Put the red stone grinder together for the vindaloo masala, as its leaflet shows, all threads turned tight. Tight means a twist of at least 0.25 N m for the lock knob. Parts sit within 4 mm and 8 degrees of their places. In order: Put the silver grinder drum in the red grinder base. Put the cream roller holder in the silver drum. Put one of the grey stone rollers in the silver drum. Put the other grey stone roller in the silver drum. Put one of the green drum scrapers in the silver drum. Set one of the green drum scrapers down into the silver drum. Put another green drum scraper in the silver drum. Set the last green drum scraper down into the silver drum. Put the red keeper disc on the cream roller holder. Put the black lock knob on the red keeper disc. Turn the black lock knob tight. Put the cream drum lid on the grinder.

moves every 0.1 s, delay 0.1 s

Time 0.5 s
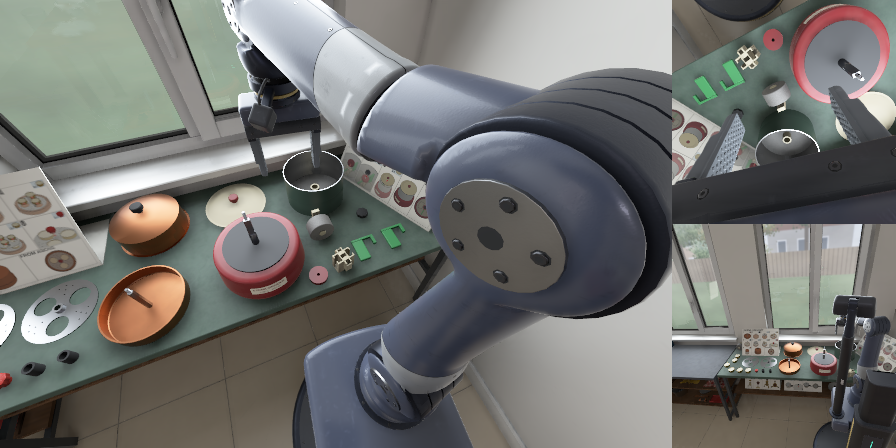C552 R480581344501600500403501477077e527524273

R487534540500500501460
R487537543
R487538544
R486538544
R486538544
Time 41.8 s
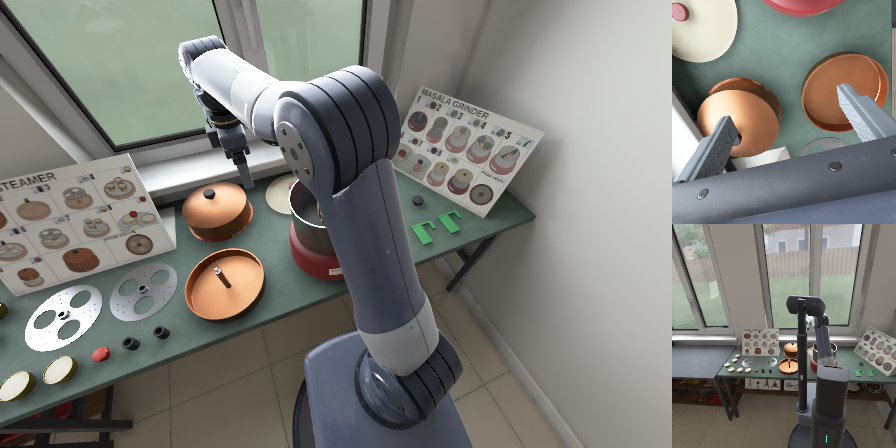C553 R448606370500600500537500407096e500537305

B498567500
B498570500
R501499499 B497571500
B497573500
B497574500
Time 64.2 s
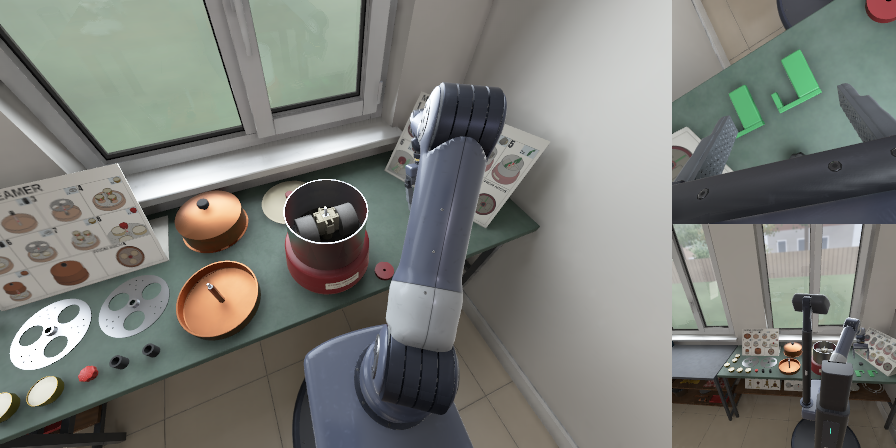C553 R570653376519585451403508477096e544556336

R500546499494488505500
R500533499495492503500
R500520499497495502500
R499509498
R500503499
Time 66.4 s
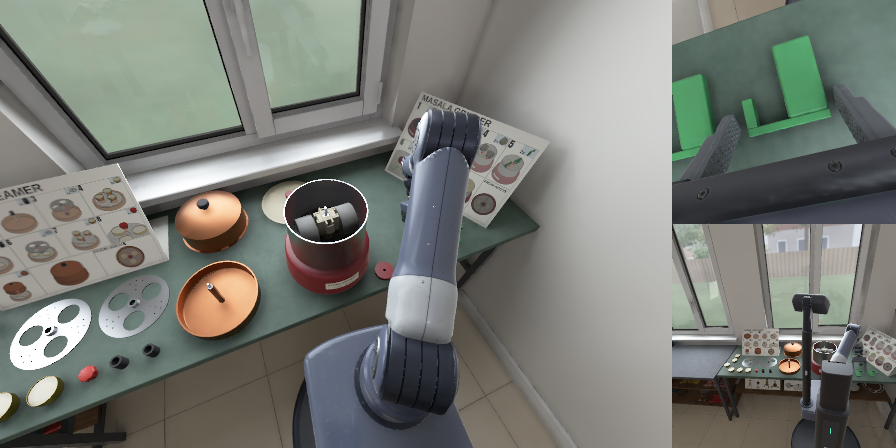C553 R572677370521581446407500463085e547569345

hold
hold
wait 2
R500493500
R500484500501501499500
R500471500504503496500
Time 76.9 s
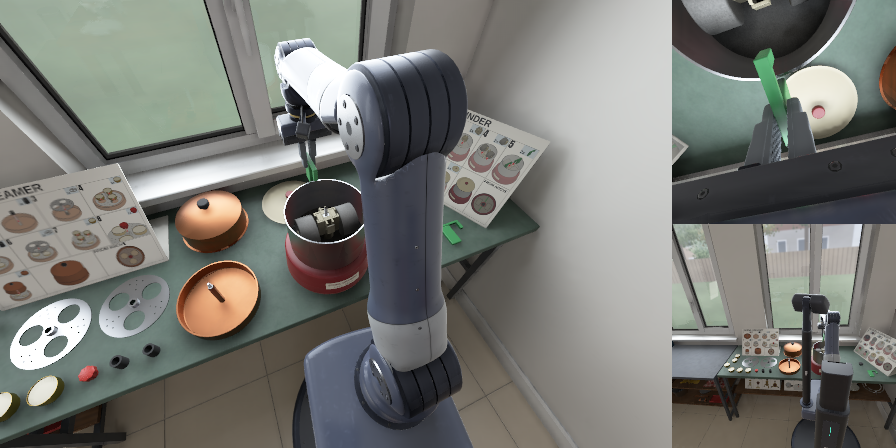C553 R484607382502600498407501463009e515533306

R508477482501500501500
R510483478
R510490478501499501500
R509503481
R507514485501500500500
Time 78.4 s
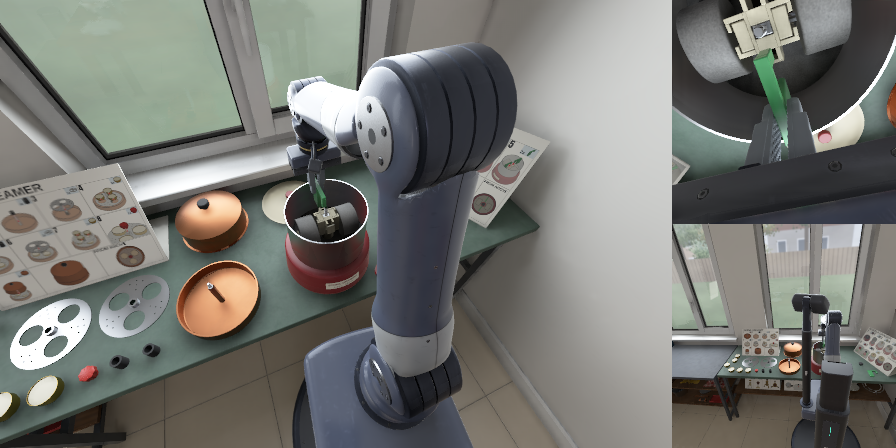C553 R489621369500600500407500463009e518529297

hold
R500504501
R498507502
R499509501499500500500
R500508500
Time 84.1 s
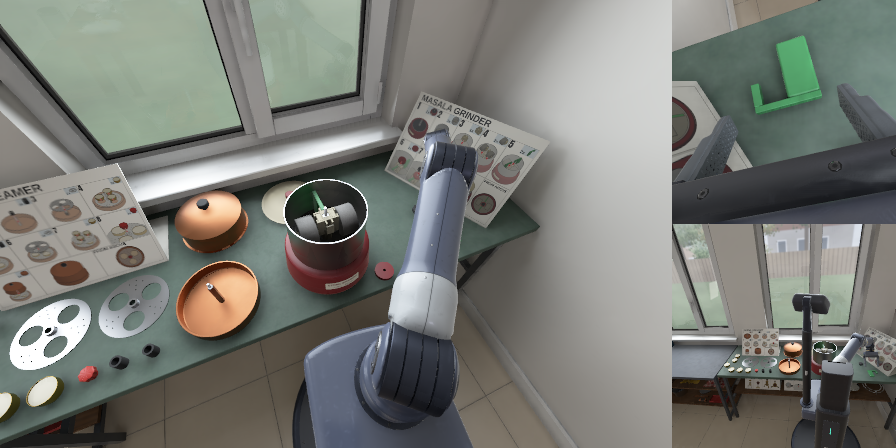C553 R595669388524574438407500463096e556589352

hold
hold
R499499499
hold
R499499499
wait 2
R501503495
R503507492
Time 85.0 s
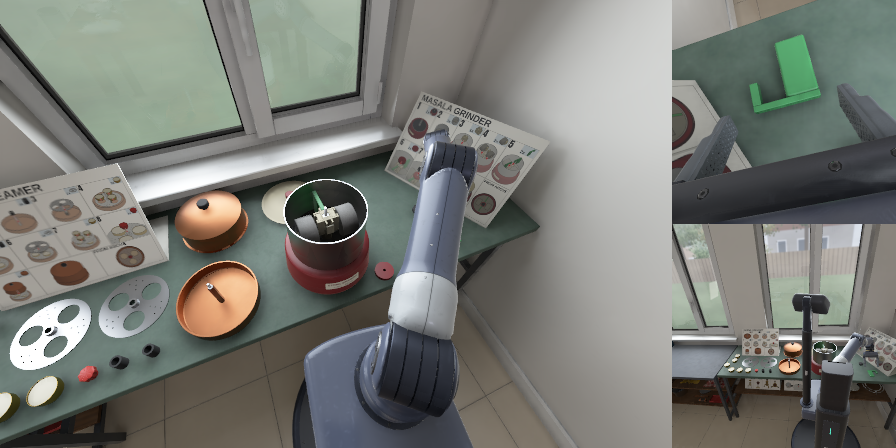C553 R594670388524574438407500463096e556589352

R505512488499500500500
R505515486
R504513487
R503508491
R502503496
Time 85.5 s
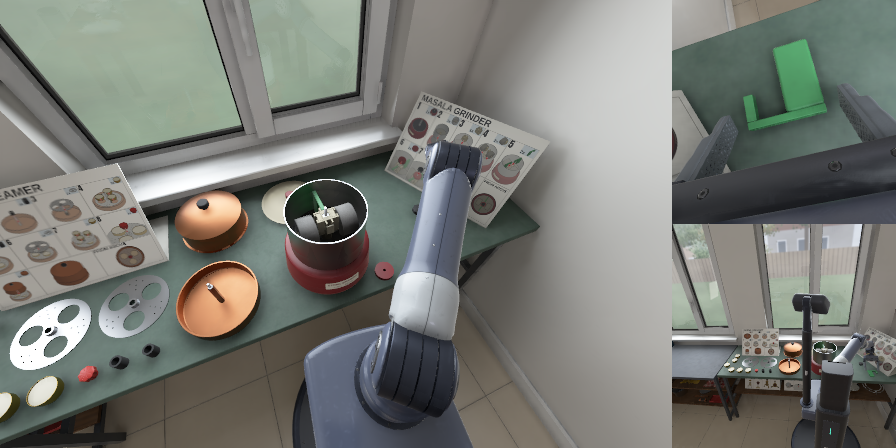C553 R596676382524574437407499463096e558589351

hold
R500499499500500500466
hold
hold
hold
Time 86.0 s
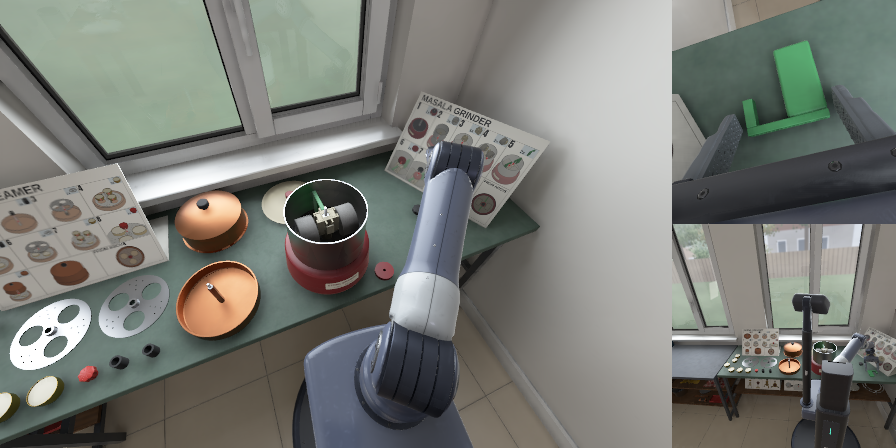C553 R597677381524574437407499463077e558588351

hold
hold
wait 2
R500492499
R499484499500500501500
R498476499501498506500
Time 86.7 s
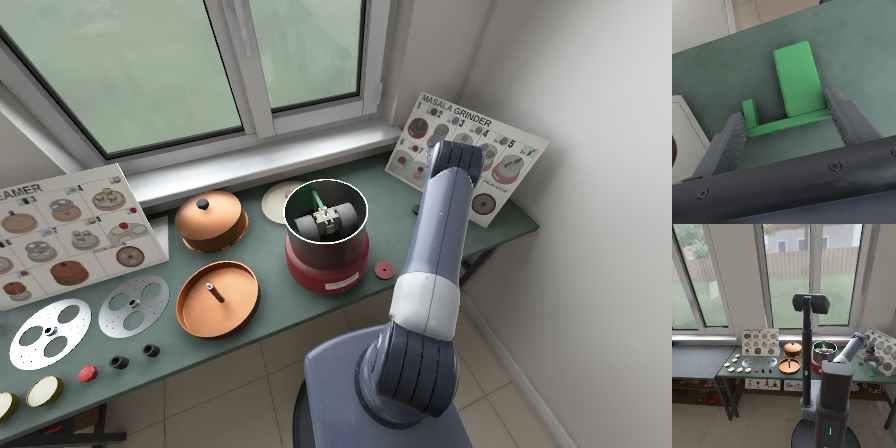C553 R597675381524574437407499463074e558588351

R496470498501495511500
R489459494501492516500
R481452489501490521500
R473449484502488524500
R467451480503488524500
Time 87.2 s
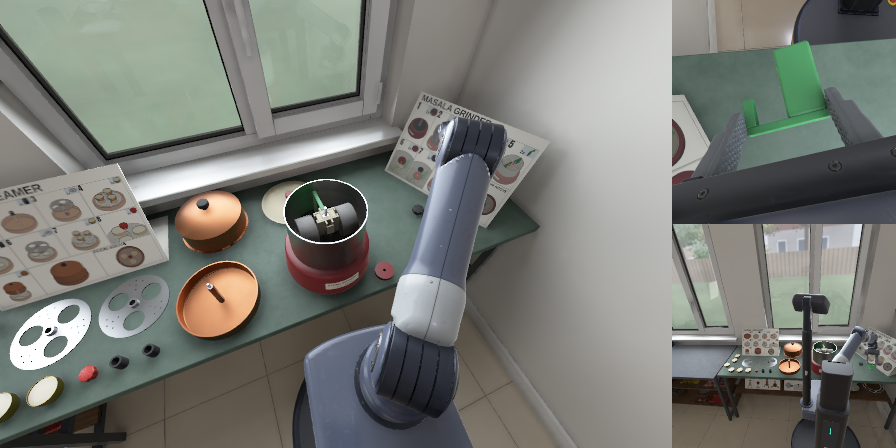C553 R591655378511580441417475451074e558572344

R461455477503488524500
R456459474504487524500
R454463473505488522500
R452464472506488522500
R452466471506488522500
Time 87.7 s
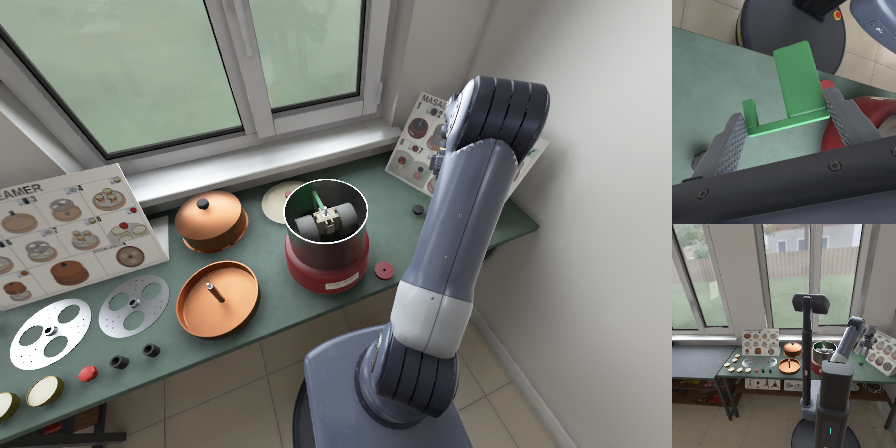C553 R568632365488585449448451431074e550547326

R452466471507488521500
R451465471508488521500
R452465471508488521500
R452466472509488520500
R453466472510489520500
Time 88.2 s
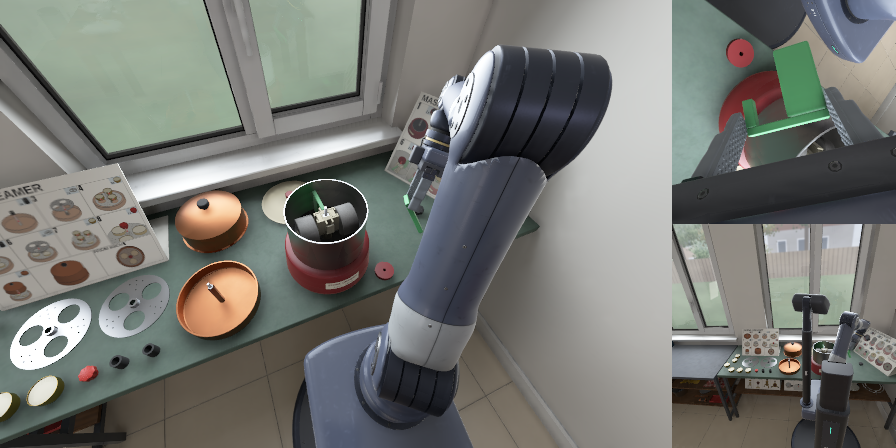C553 R539612349465583457490451413074e539530299

R452466471511489520500
R452468471512488521500
R452473472514487522500
R455481474515487522500
R464495479515489521500
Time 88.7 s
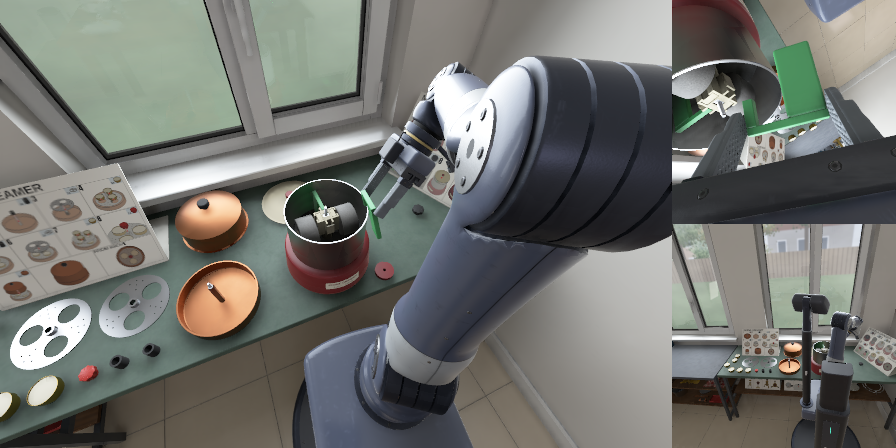C553 R514597334443575467525477406074e532524276

R474507486514491518500
R485514493510494513500
R494515498507496508500
R499510500
hold
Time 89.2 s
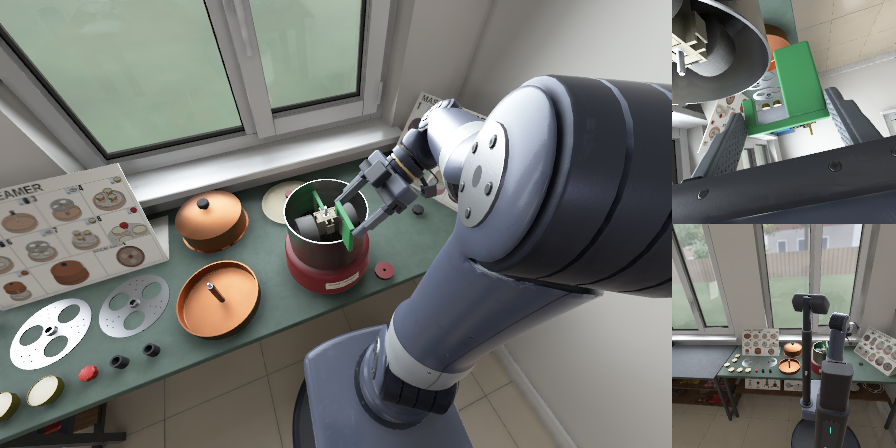C553 R506603330431567472538500407074e531524274

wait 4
R501500500
hold
hold
hold
R501506498500499500500
R501514497
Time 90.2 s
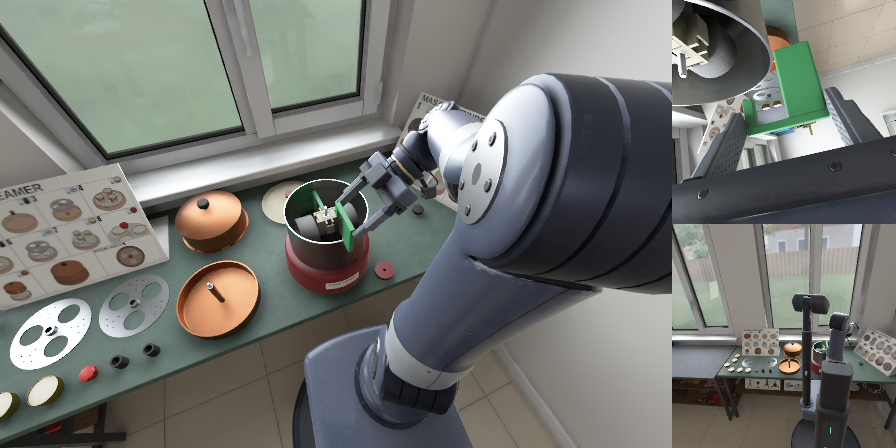C553 R506603330431567472538500407074e531524274

R501523498
R500529499
R500531500
R500529501
R500521502
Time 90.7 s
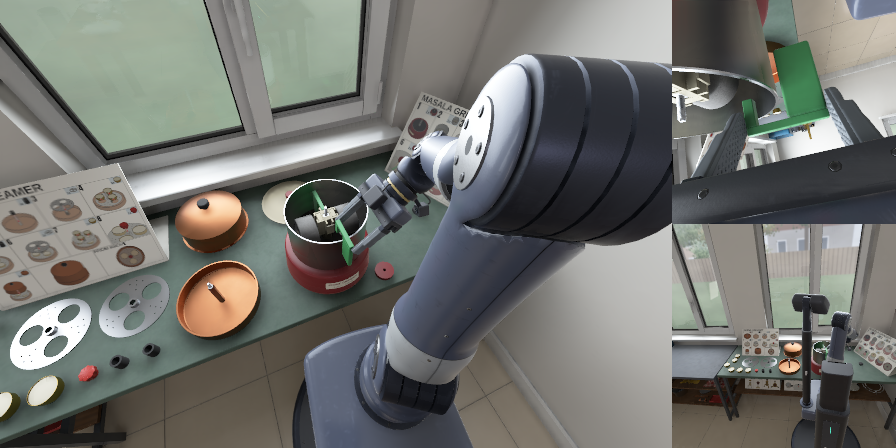C553 R506618329431567471539500408074e533525281

R499513503
R499506502
hold
hold
R501500500500500500518
hold
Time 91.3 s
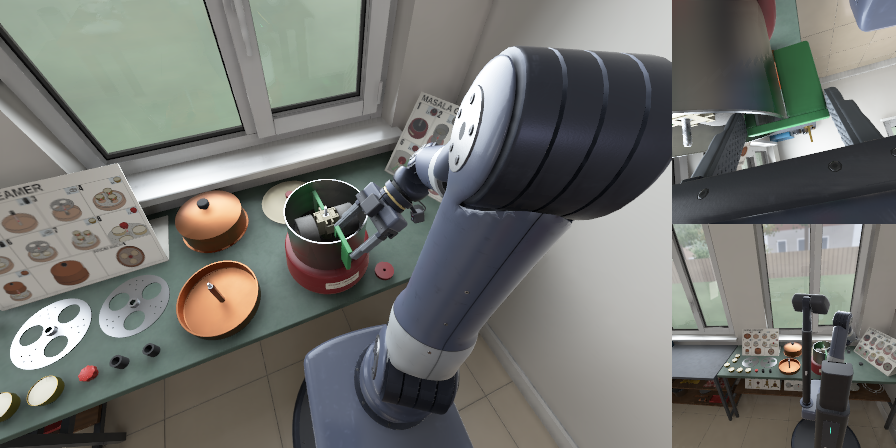C553 R506623330432567471539500408074e534526287

hold
hold
hold
hold
R505495502
R510490504500500500460
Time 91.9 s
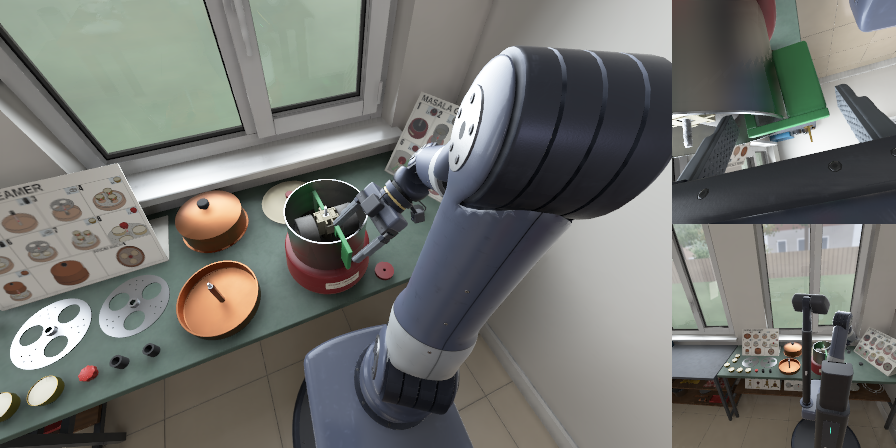C553 R506623330432567471539500408092e534526287

R513486505499501499460
R513484505498503497460
R509482502495508491460
R504480499491514485460
R502478495489520480500
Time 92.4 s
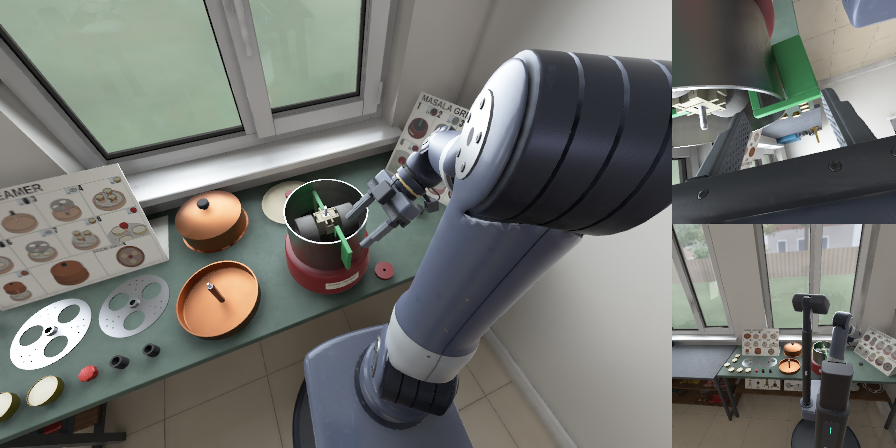C553 R511615333434570473533494406064e533525282

R503477491489524478500
R504480489491522481500
R503485489493520484500
R502490490494518486500
R501494491495518486500
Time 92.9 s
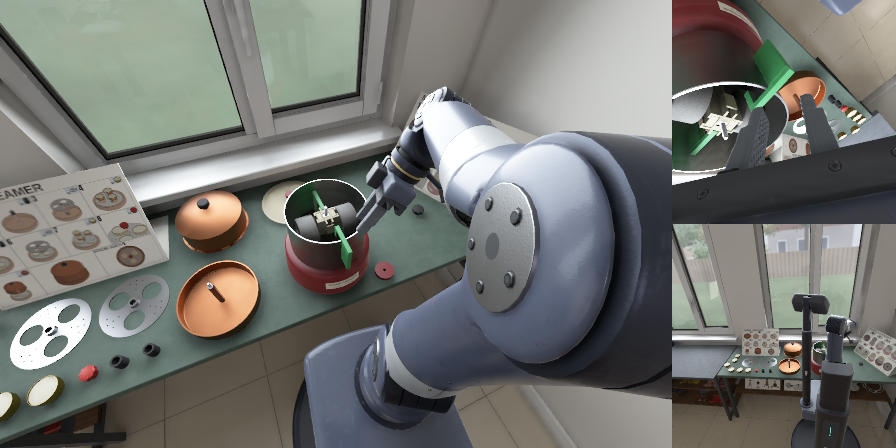C553 R513605328454587481488473405033e529524261

R498500493495523484500
R495506494496529481500
R492512497498534479500
R489517501499535480500
R489518503501532483500
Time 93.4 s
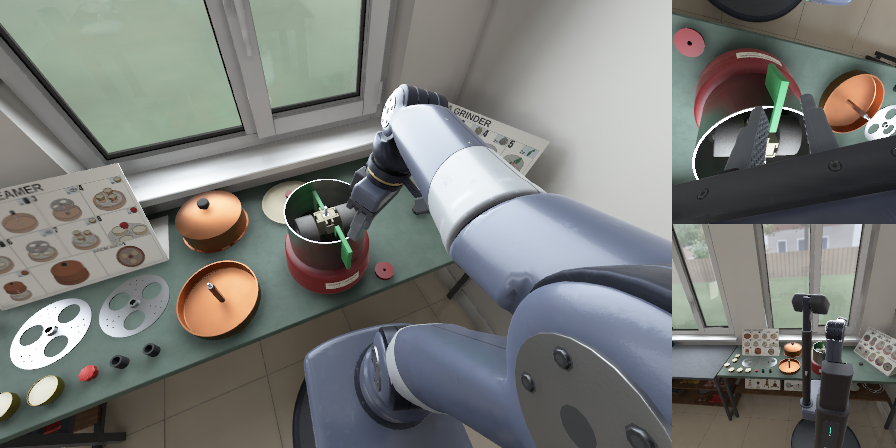C552 R511606325478597491437479425033e532526249

R490517504502527487500
R492514503503520491500
R495510502502513494500
R498504501501507497500
R500501501
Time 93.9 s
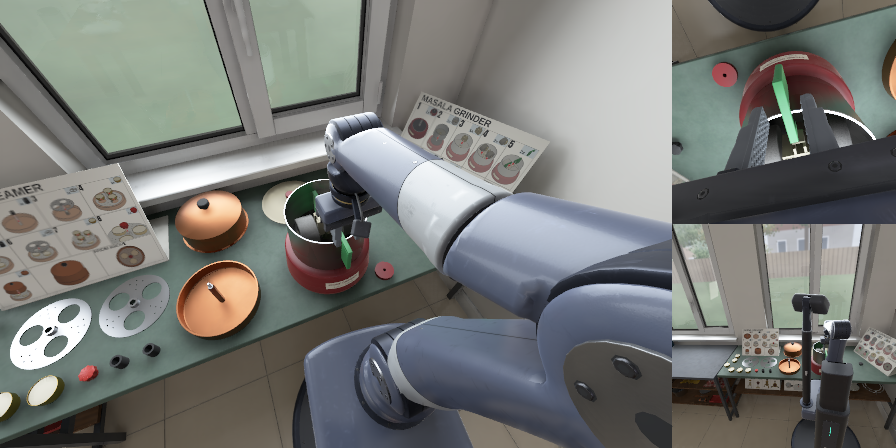C552 R506615327500600500408500461033e536525254

hold
hold
R501505500
R502511500501500501500
R502517501
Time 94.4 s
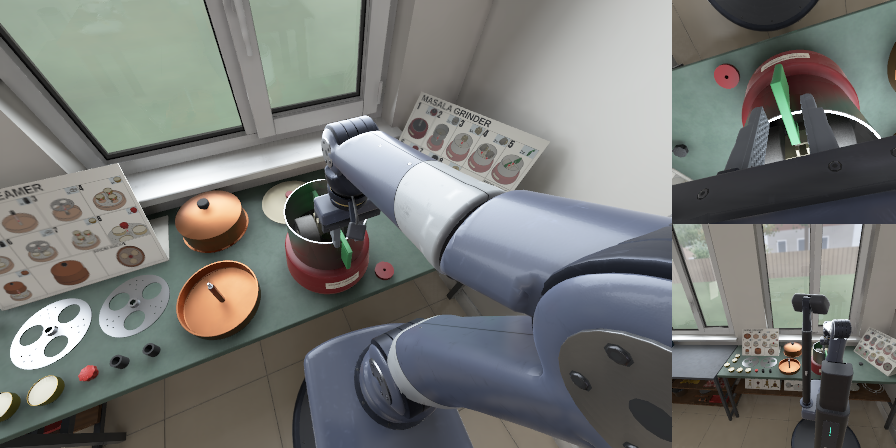C552 R506616327500600500407500462033e536525254

R501519501501500500500
R501517501501500500500
R501512500
hold
R500501500
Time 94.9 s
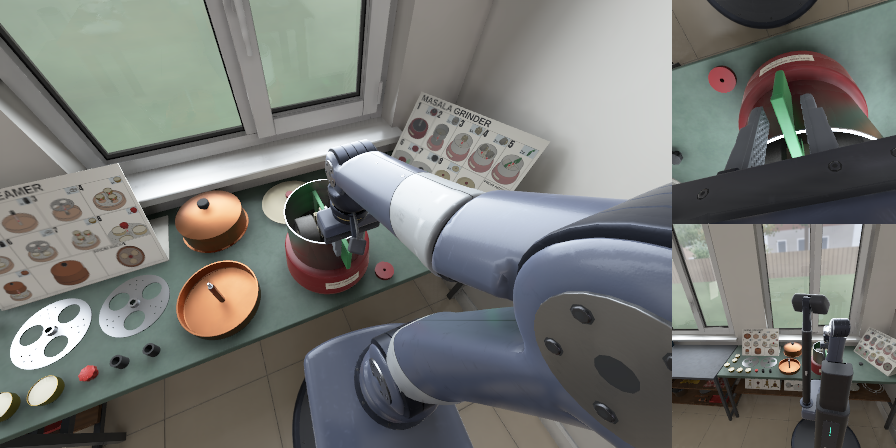C552 R507625327499600502407500462033e535525257

hold
R500500500500500500467
hold
hold
R501500500
hold
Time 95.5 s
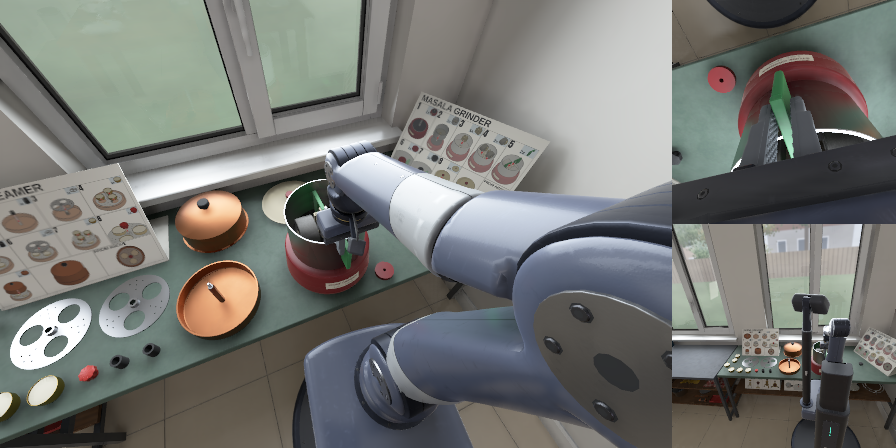C552 R507625327499600502407500462010e535525257

hold
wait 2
R501493500
R501483499
R501471498
R501463498
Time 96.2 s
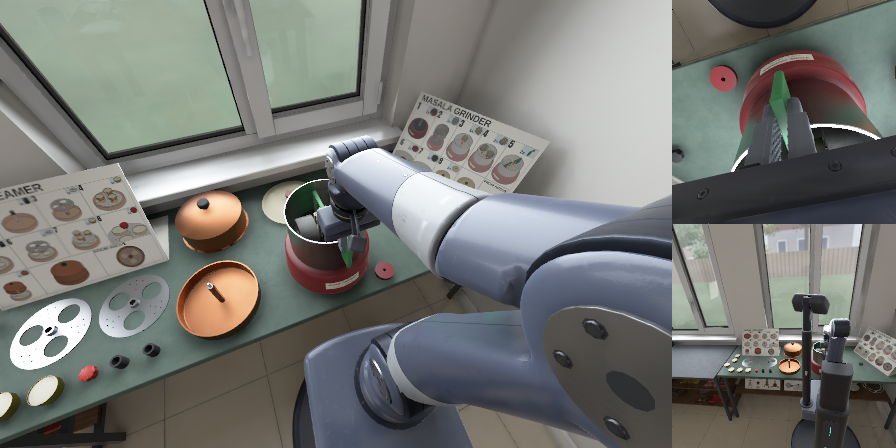C553 R507619326499600502407500462009e536526253

R501463498
R500468500
R497475508
R493479518
R491485522499500500500
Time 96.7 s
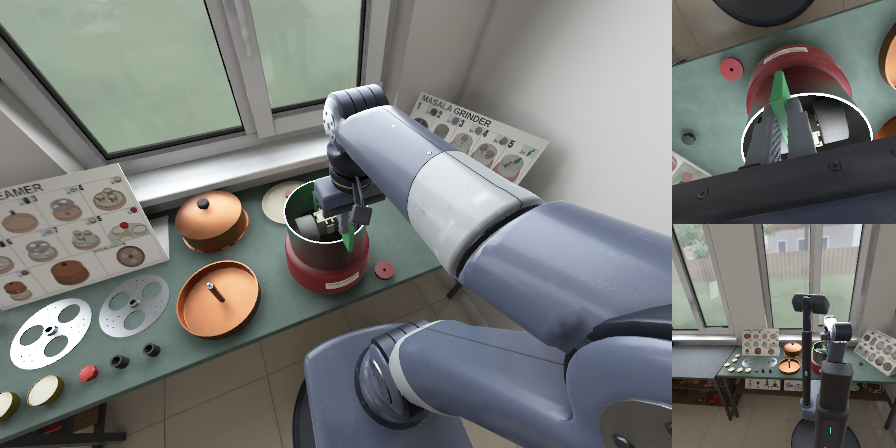C552 R506602328499600502407500462009e537526252

R491492522
R492504519499500500500
R494515514
R497522508
R499526503
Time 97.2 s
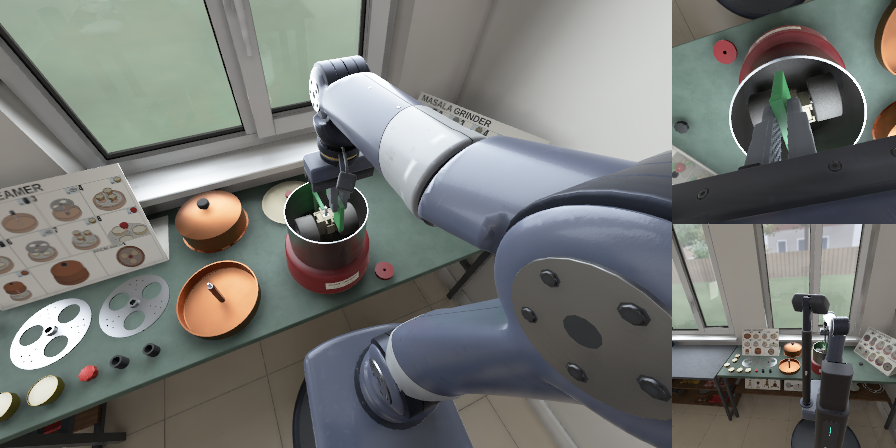C553 R502603338500600500407500462009e533524263

R500532500
R500536500
R501531500
R501520500
R501509500500500500500
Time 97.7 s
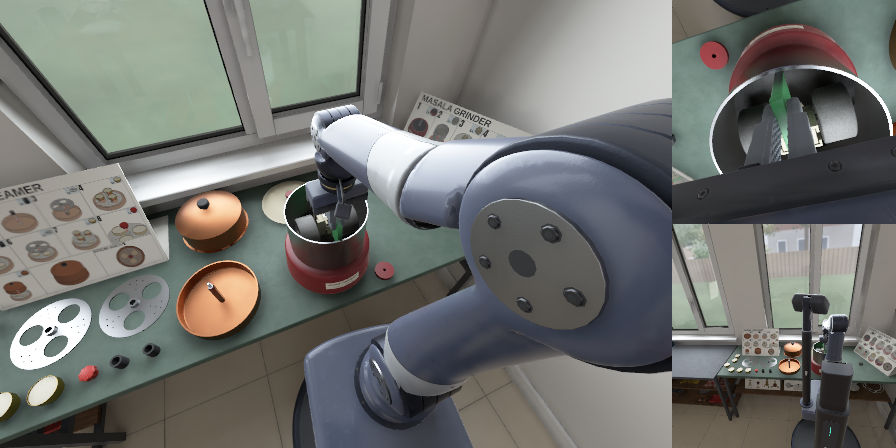C553 R502620338500600500407500462009e530524268

hold
hold
hold
R500503498500500499500
R501507497500501499500
R501508498
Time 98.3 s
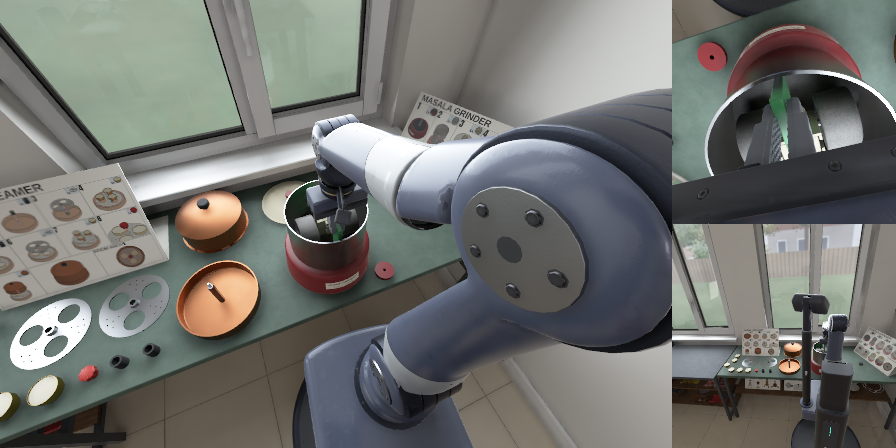C553 R502622338500600500407500462009e530524269

R501508499
R500508500
R500506500
R501503500
R501501500
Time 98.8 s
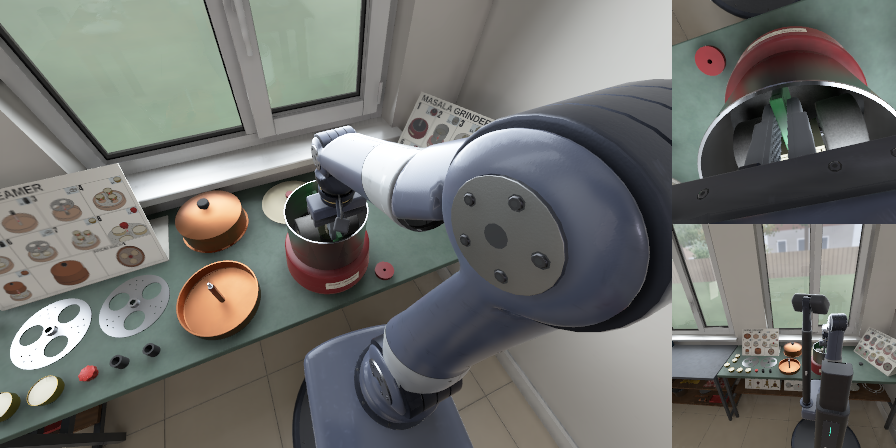C553 R502626338501600500407501463009e529524271

hold
hold
R501507500
R501513500
R500514500
R500510500
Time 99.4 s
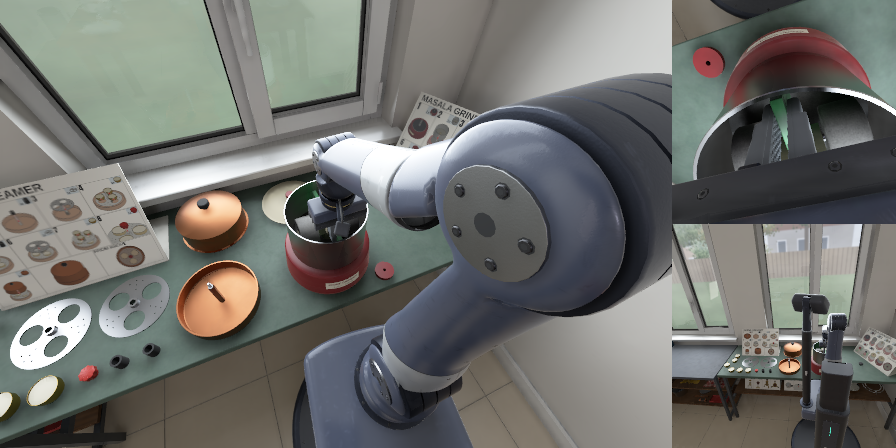C553 R502630338501600500407501463009e528524273

R501506500
hold
hold
R500500500500500500515
hold
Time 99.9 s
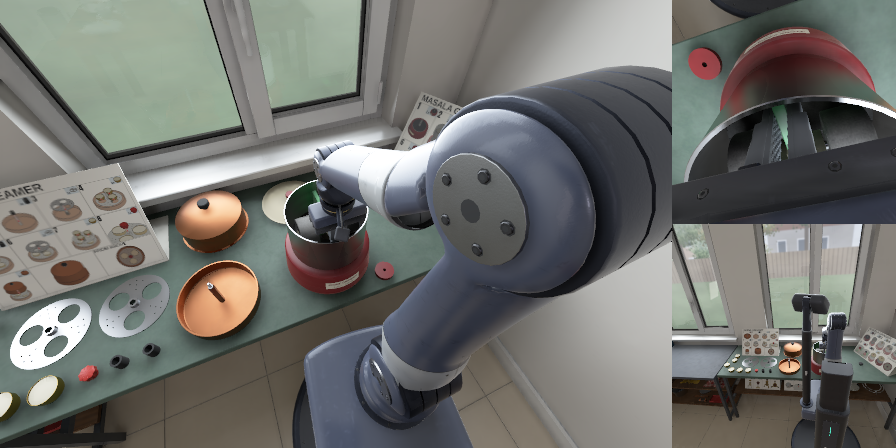C553 R502633338500600500407500463009e528524275

hold
hold
hold
hold
R501492500
R501484500
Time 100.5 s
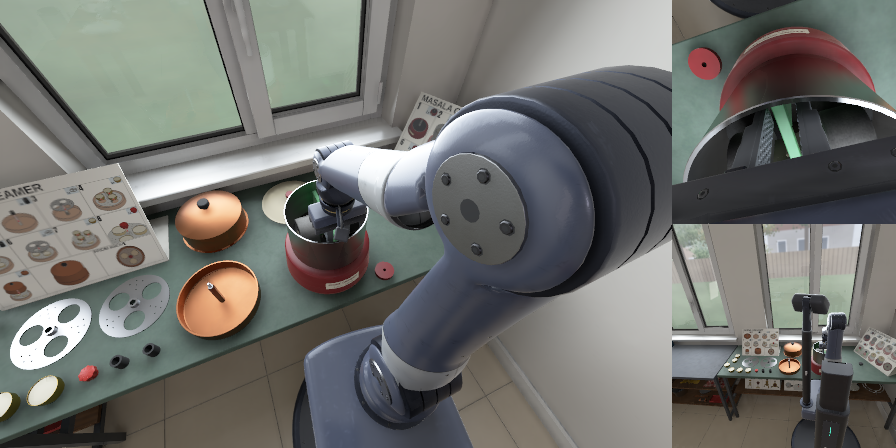C553 R502633338500600500407501463024e528524275

R500474499
R500467500499500500540
R502468500500499500540
R507472500500498500540
R519475501501496501540
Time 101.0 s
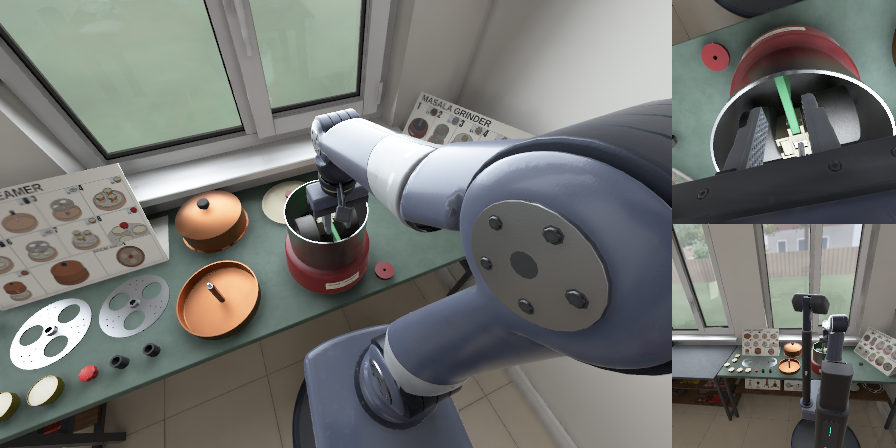C553 R502617338500600501408501462039e531524267

R532479503501495501532
R538485502501495501500
R538492502501495500500
R535498502501496500500
R533504503501496500500
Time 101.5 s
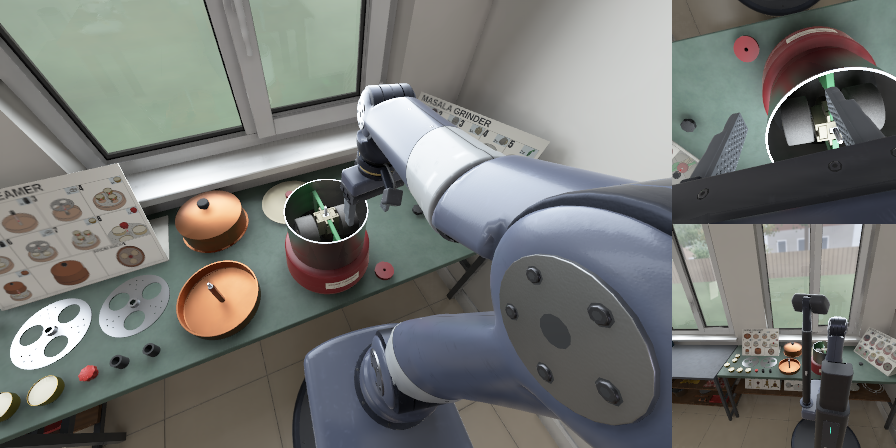C552 R521609339498600502412499453076e531525258

R534515503501495500500
R535527502501494500500
R530542502502493501500
R522554502502492501500
R514560501502493500500
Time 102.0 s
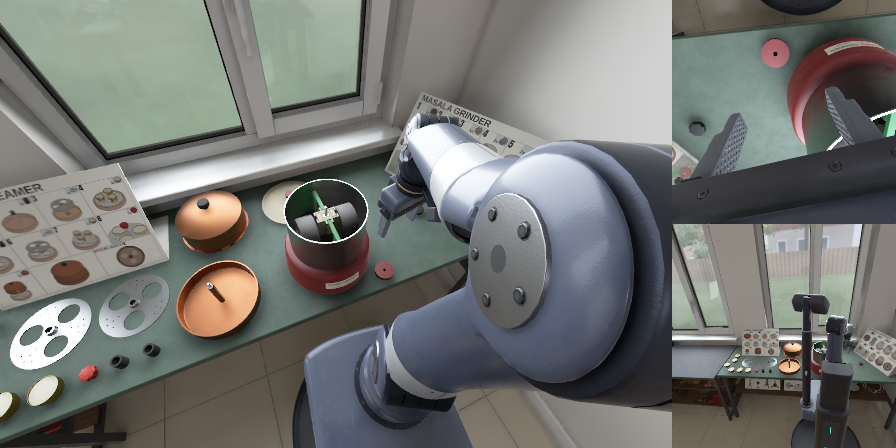C552 R536623340495600504417498444076e529524262

R507562501502494500500
R502563500502494500500
R500561500502494500500
R500554500502494500500
R500546500502495501500
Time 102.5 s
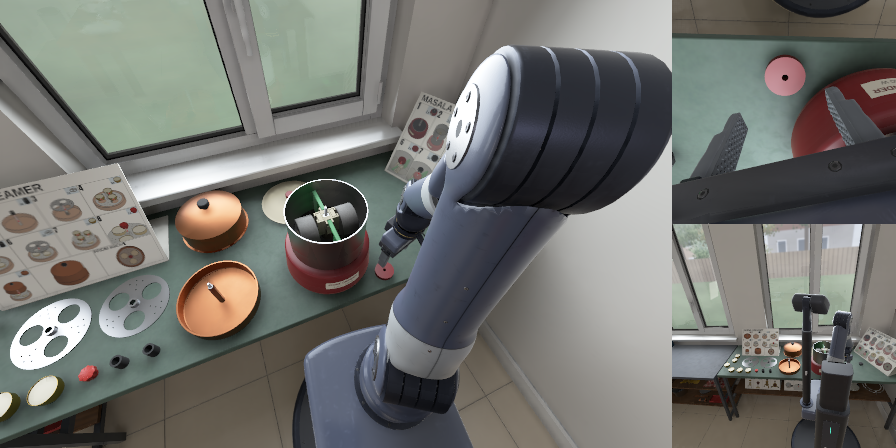C553 R539656340494600506424499435076e533526288

R500534499501497501500
R500521499501498500500
R500510499
hold
hold
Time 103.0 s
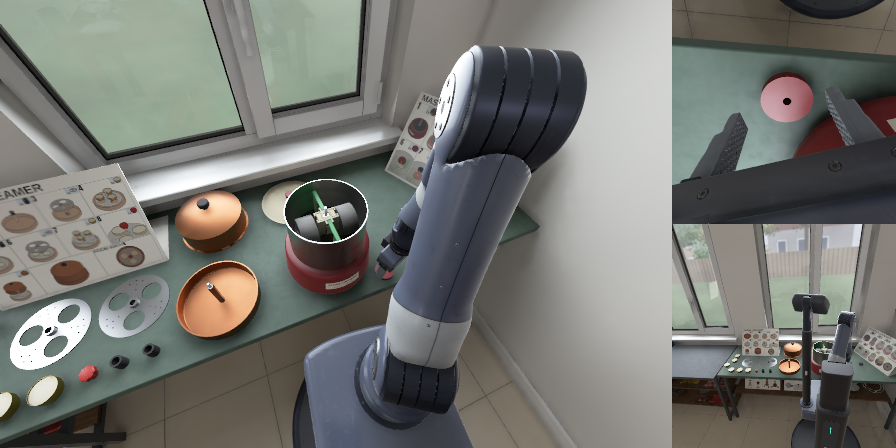C553 R539670340493599508428500431076e537532306

hold
R499504500
R499510501
R498516501
R498518501
R499515501
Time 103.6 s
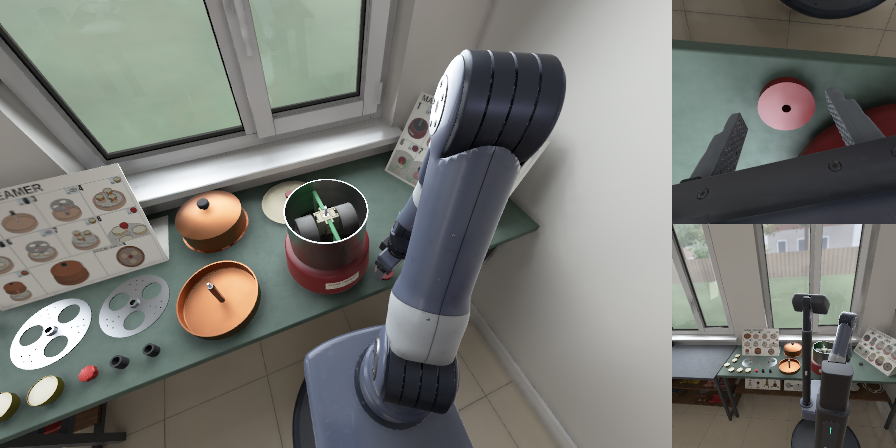C553 R538675340493599508428500431076e538535311

R499510501
R500505500
hold
hold
R500499499500500500467
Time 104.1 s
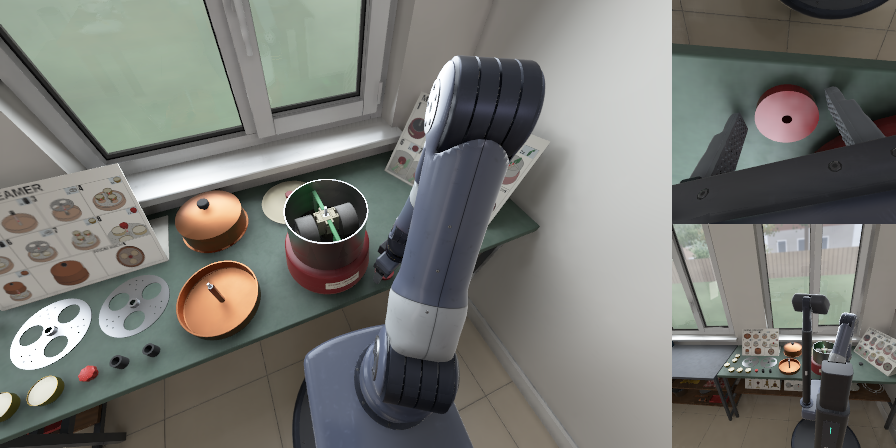C553 R538679340493599508428500431076e538538317

hold
hold
R500500500
hold
hold
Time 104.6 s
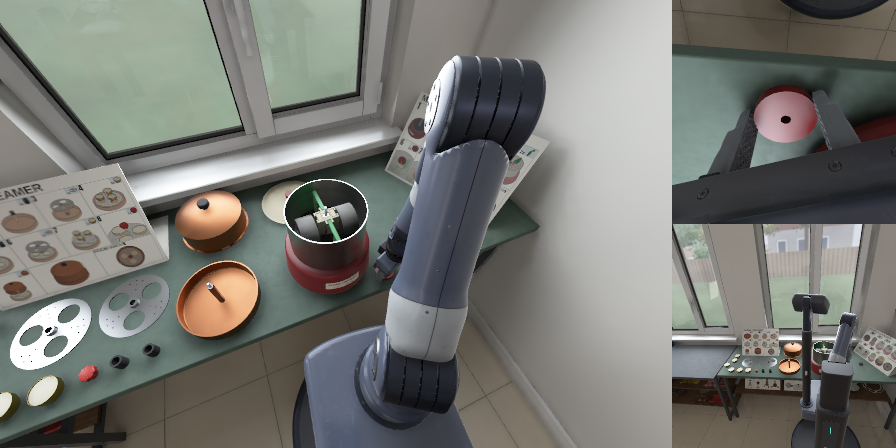C553 R538678340493599508428500431053e538538316

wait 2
R500493500
R500485500500499500500
R500472499500496500500
R500461499500493500500
R500451500500491500500
R500443500499489500500
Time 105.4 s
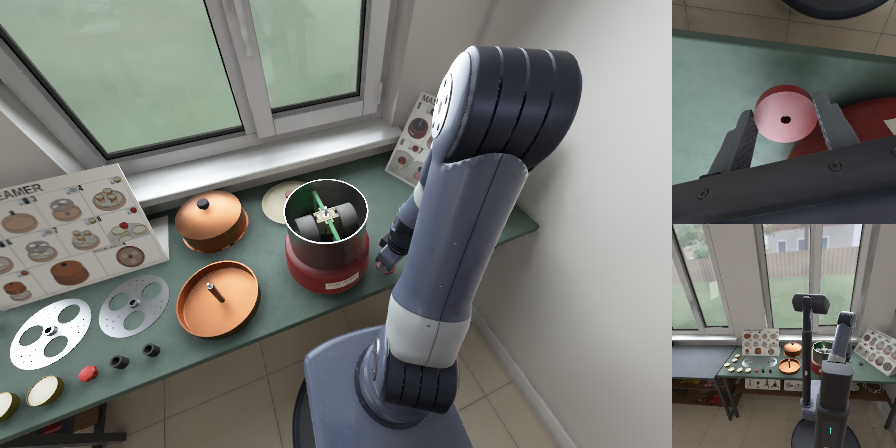C553 R538667340492599507432500427053e536531303

R500441500499488499500
R499440499500488500500
R498441500500488500500
R497440501499487500500
R491442503499486500500
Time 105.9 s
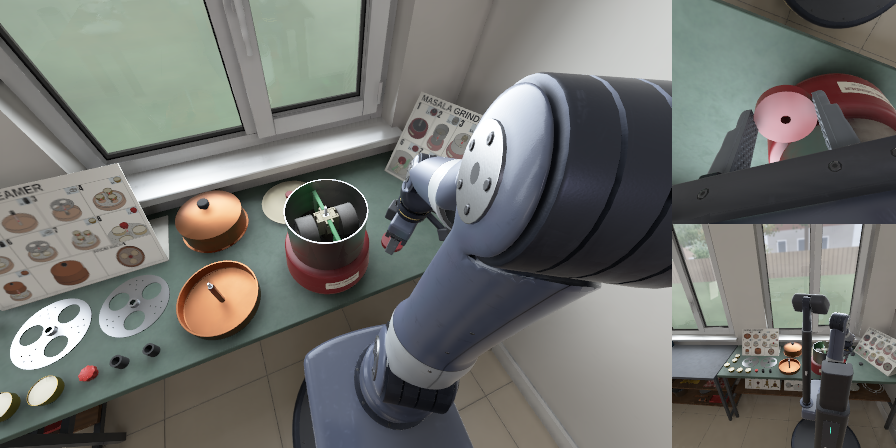C552 R537632340492600505451501413053e530524268

R483445506500485501500
R473456509500485501500
R465468511499485501500
R460482513499486501500
R460494513500489501500
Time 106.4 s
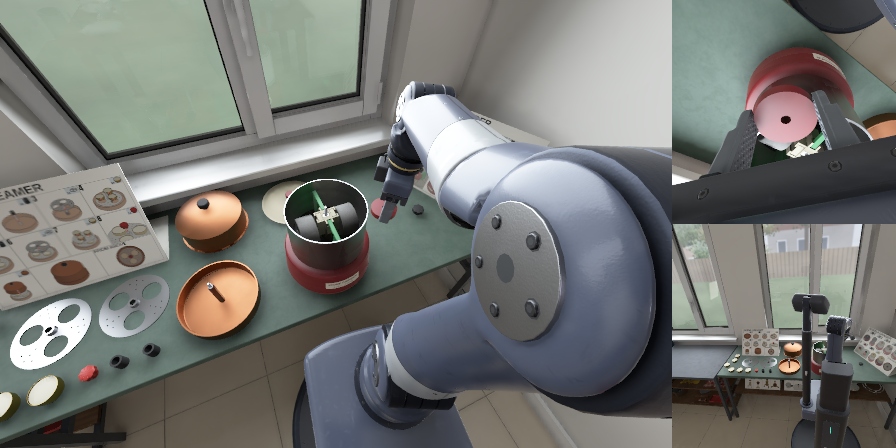C552 R524608344491600502476500403053e530524264

R465501512500492501500
R470504510500493501500
R466507512500493501500
R460510513500492501500
R458511513500491501500
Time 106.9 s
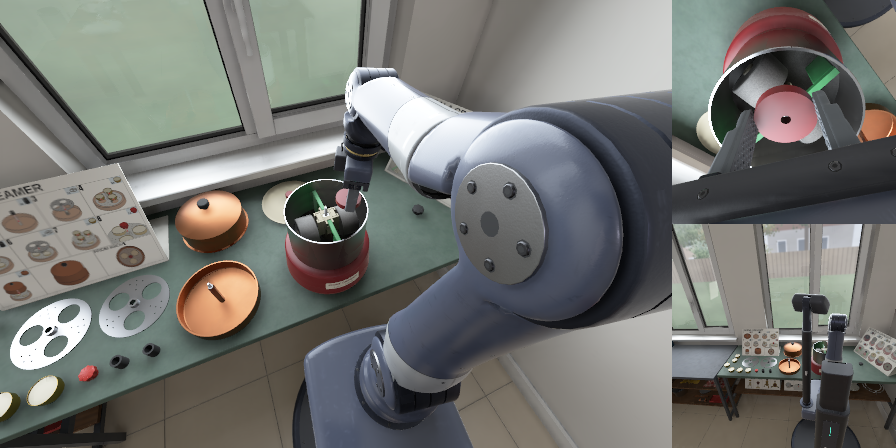C553 R505610351491600500492499400053e528524275

R462511512501491501500
R473510509501493501500
R484508505500496501500
R493505502500498501500
hold
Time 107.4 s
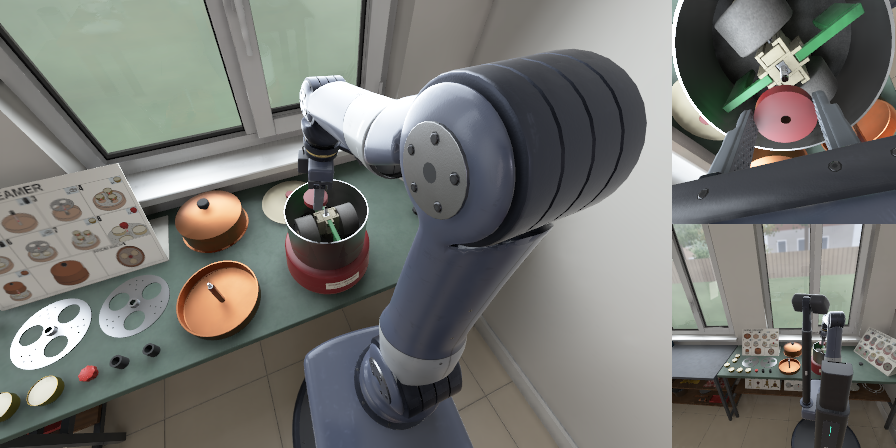C553 R490615356490599499504500400053e524525283

hold
hold
hold
R508503498
R515506496
R517508496
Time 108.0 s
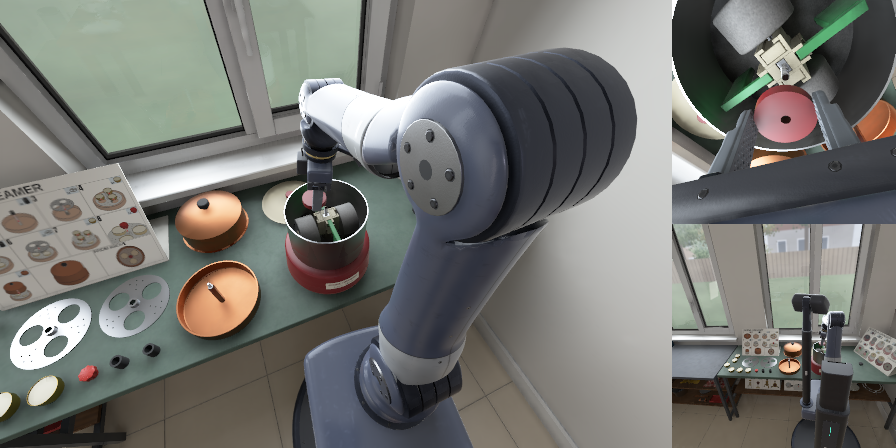C553 R491616355490599499504500400053e525525283

R514510496
R509510497
R503509499
R501506500
hold
